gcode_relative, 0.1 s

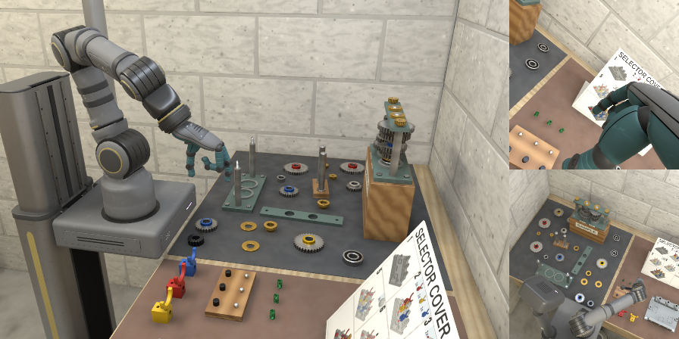R 340 -176 1125, 1 11 -99, 99 -12 0, 44, tips 13 0 105, 13 76 105, 5 37 63. Base. Camera 580 -900 1478, -19 89 -41, 98 20 0

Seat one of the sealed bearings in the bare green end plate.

G91 G1 X12.1 Y17.0 Z-11.3 A1.2 B0.0 C-1.4 S42.8
